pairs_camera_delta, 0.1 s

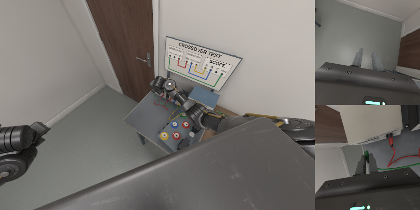R -21 -125 883, -15 7 99, 74 66 7, 10. L -539 139 478, -52 20 83, 52 -69 49, 26. Base. Camera 1621, 0 -57 -82

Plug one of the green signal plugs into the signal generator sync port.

R: position x=-9 y=+6 z=+22 rotation rx=-2.0 ry=-1.5 rz=+0.4 grip=-10 | L: position x=+0 y=+0 z=+0 | base forward=+0 left=+0 turn_left=+0.0
